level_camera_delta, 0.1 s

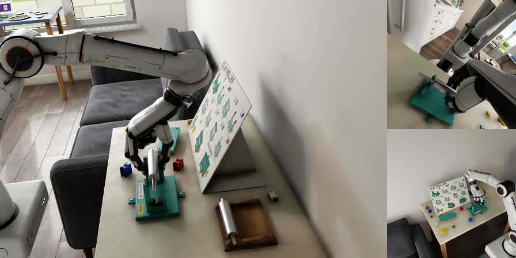R -161 614 1010, -1 100 -1, -99 -1 -11, 23, tips 21 43 177, 33 87 178, 9 88 178, -14 61 79, -31 60 72. Base. Camera 730, -3 45 89, 100 8 0

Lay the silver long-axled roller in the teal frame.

R500521500501500500485t502517495i499491497m500492497r499500500l501500500 B500500500
